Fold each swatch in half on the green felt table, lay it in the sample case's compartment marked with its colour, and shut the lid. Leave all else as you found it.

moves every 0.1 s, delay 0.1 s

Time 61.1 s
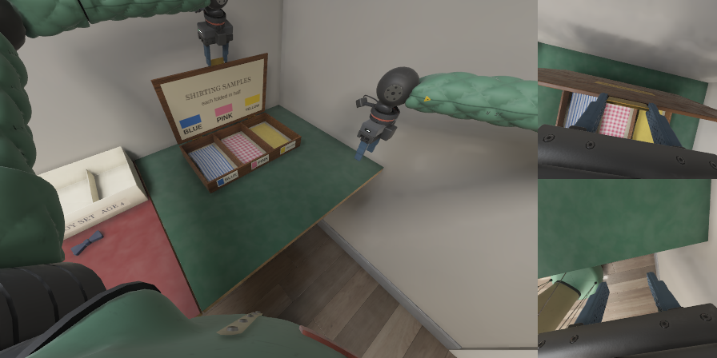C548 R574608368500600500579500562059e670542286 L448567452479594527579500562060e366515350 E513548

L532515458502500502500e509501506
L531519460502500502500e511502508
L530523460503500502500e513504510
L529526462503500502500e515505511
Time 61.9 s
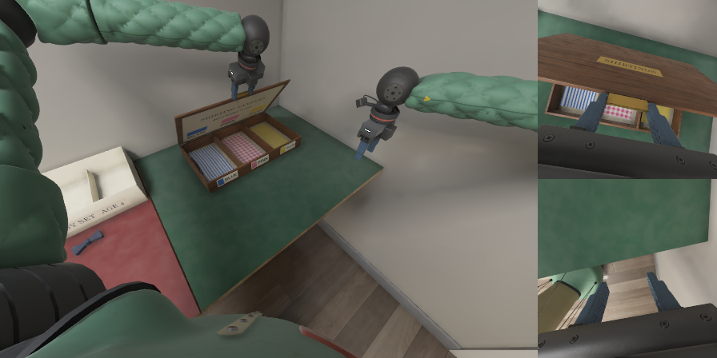C548 R574608368500600500579500562059e670542286 L473588420472589536579500561060e373516355 E513548

L520540473502500502500e526516518
L519543475502500502500e525516518
L517546477503500502500
L515547480503500503500
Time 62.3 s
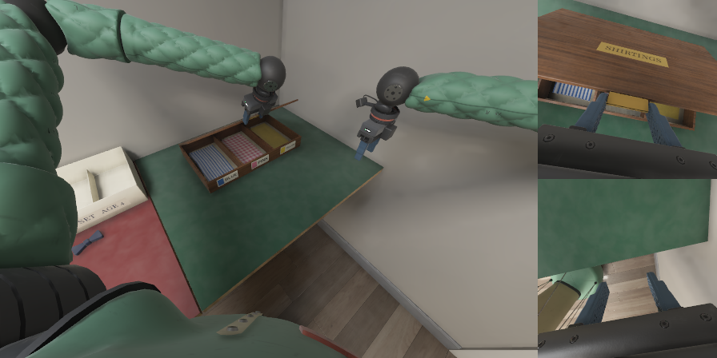C548 R574608368500600500579500562059e670542286 L481607409469586540579500561060e382522362 E513548

L512546484503500502500e526524517
L509546486502500502500e525523515
L506540489502500502500e522523513
L504533492502500501500e519523511
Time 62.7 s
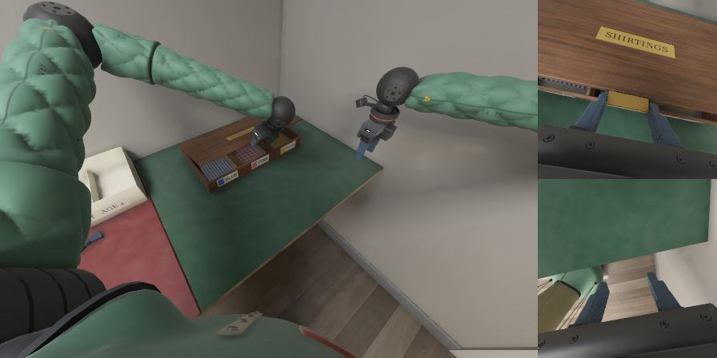C548 R574608368500600500579500562059e670541286 L486627403465582545579500562060e391531367 E513548

L503524494501500501500e514516508
L502519495
L501513496500500500500
L501508497
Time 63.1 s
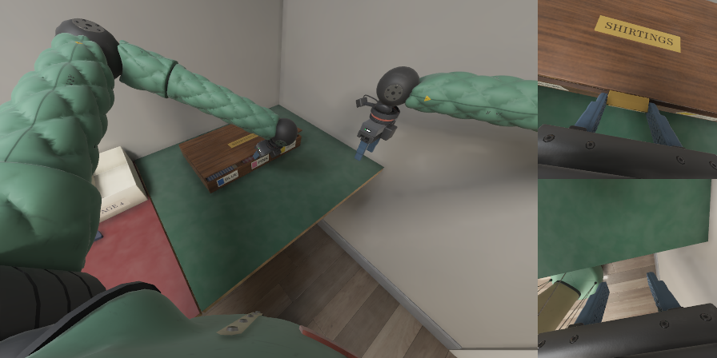C548 R574608368500600500579500562059e670541285 L487638401464581547579500562060e395535369 E513548

L500505497500500500500
L500504497
L500503497
L501503497
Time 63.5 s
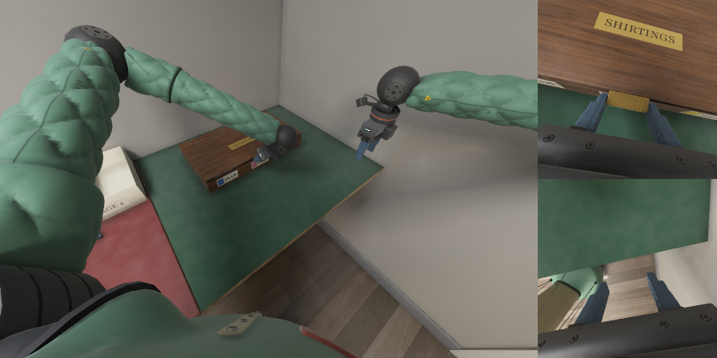C548 R574608368500600500579500562059e670541285 L487641401463580548579500562060e396538370 E513548

L501503498
L501503498
L500501498500500500500
L500500498
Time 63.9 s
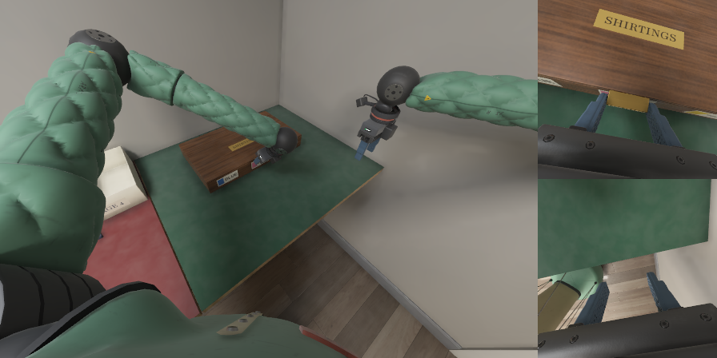C548 R574608368500600500579500562059e670541285 L488643401463580548579500562060e397539370 E513548

hold
hold
L499499499500500500500
hold
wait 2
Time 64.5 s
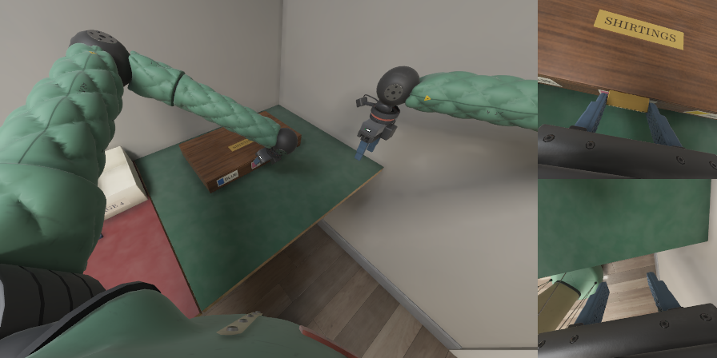C548 R574608368499600500579500562059e670541286 L487643401462579548579500562060e397539371 E513548

L499499499500500500500
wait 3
L499499499500500500510
L499499499500500500509
hold
hold
L500497499500500499506
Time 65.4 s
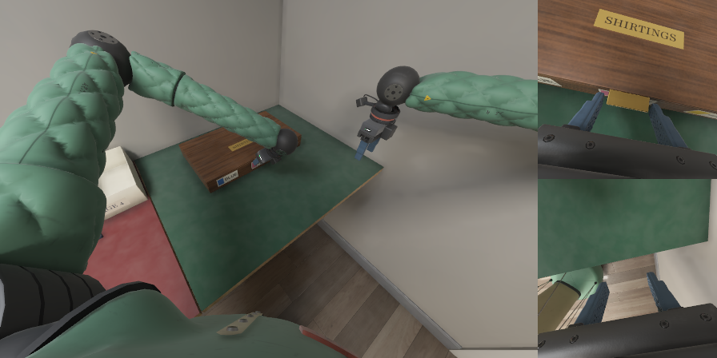C548 R574608368499600500579500562059e670541285 L487644401462579548579500562069e397539371 E513548

L502493495499500499500
L505488491498500499516
L510478486498500499500
L513469482497500498500e506488500
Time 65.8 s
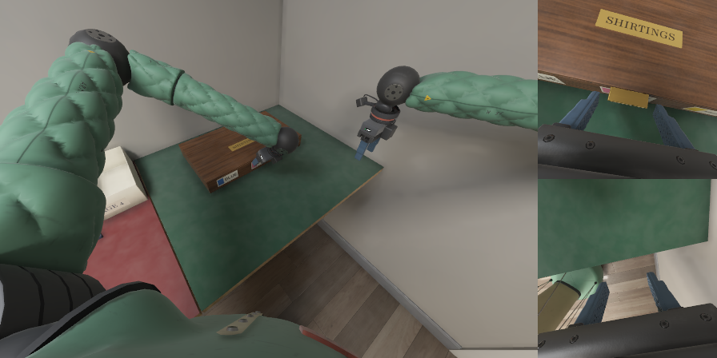C548 R574608368499600500579500562059e670541285 L489640399463580547579500562085e397537370 E513548

L515462479495500496500e503484498
L516457478494500495500e499484497
L515456478493500494500e497485496
L514458479493499494500e497485496
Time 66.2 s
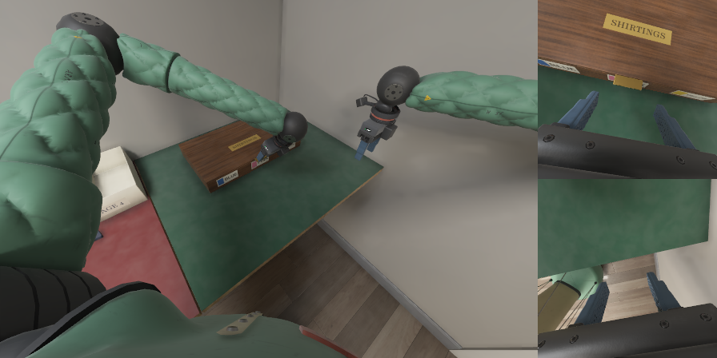C548 R574608368499600500579500562059e670541286 L496624390468585541579500561085e396529369 E513548

L511468484494499496500
L507479490496500498500
L503490495
L500496498499500499500
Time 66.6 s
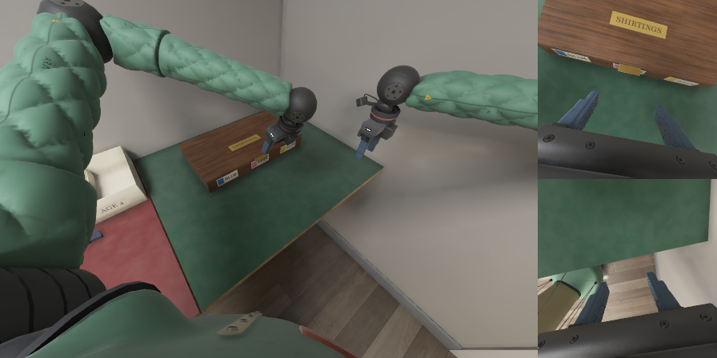C548 R574607368499600500579500562059e670541286 L501612385473590534579500562085e395524368 E513548

hold
hold
hold
hold
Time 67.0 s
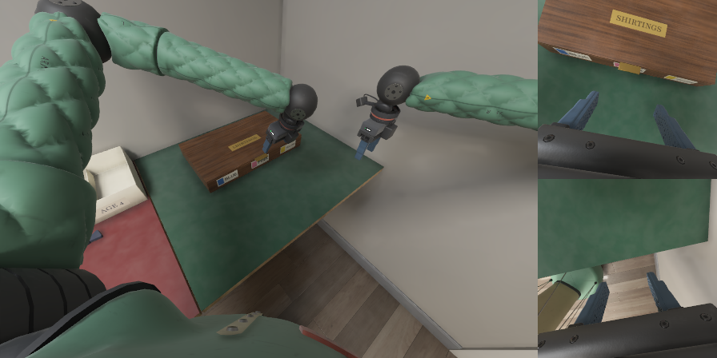C548 R574607368499600500579500562059e670541286 L501612384473590534579500562085e395525367 E513548

L498500499
L497500499
hold
hold
hold
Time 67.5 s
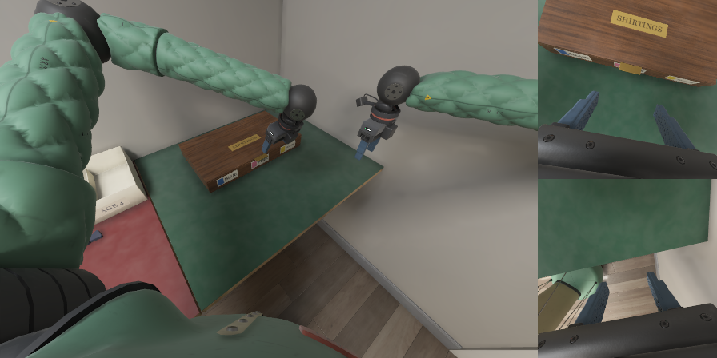C548 R574607368499600500579500562059e670541286 L500612384473590534579500562085e394525367 E513548

hold
hold
hold
hold
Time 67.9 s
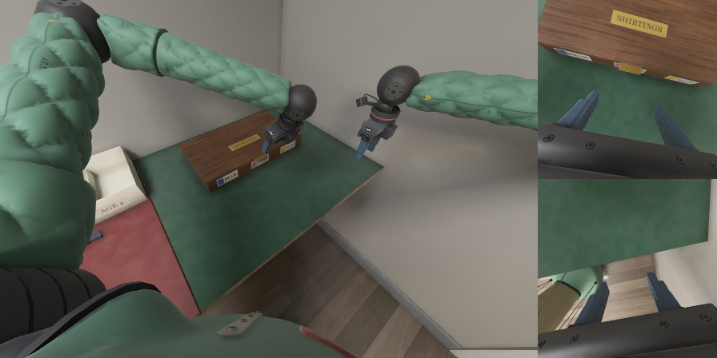C548 R574607368499600500579500562059e670541286 L500612384473590534579500562085e394525367 E513548

hold
hold
hold
hold
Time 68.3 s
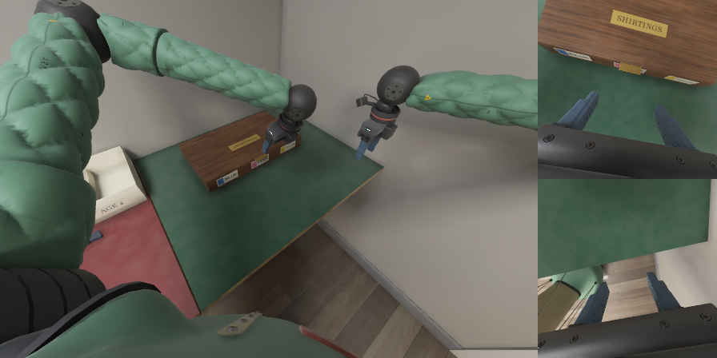C548 R574607368499600500579500562059e670541286 L500612384473590534579500562085e394525367 E513548

done
